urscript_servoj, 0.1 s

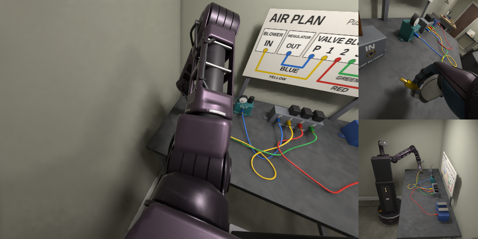R joints -9 122 -59 100 -67 55 -12, 129 -575 58, 10 -12 -99, -99 3 -10, 9, tips 12 27 104, 20 50 104, 7 47 106, -9 36 47, -18 35 43. Torso joints 663. Base. Head -71 48. Camera 75 -79 532, 22 -63 -74, -95 -32 0
servoj([-0.1597, 2.1282, -1.0291, 1.7445, -1.1609, 0.9544, -0.2155])
rq_move(227)
set_thumb([0.012, 0.027, 0.104])
set_index([0.020, 0.050, 0.104])
set_middle([0.007, 0.047, 0.106])
set_ring([-0.009, 0.036, 0.047])
set_little([-0.018, 0.035, 0.043])
set_torso([0.663])
set_base([0.000, 0.000, 0.0000])
set_head([-1.2406, 0.8346])

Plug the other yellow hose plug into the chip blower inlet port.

servoj([-0.1645, 2.0701, -1.0288, 1.6259, -1.1532, 0.9794, -0.2820])
rq_move(255)
set_thumb([0.014, 0.044, 0.098])
set_index([0.019, 0.044, 0.102])
set_middle([0.005, 0.038, 0.101])
set_ring([-0.009, 0.036, 0.046])
set_little([-0.018, 0.034, 0.044])
set_base([0.000, 0.000, 0.0001])
